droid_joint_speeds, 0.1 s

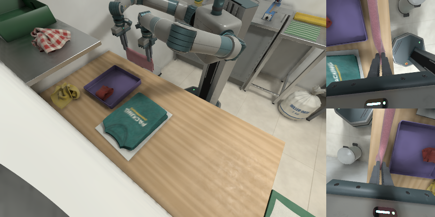R joints 106 42 -94 98 -77 95 116, 615 -241 205, 0 0 -100, 87 50 0, 7. L joints 117 11 -101 105 -66 78 28, 500 -41 205, 0 0 -100, -87 -50 0, 7. Torso joints 620. Base. Camera 747 784 839, -22 -53 -82, -92 40 -1

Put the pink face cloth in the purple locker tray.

[-0.09, -0.13, -0.02, -0.49, -0.09, 0.00, -0.36, 0.97, -0.13, -0.11, -0.04, -0.46, -0.05, 0.09, -0.33, 0.96, 0.000, 0.000, 0.000, 0.00]
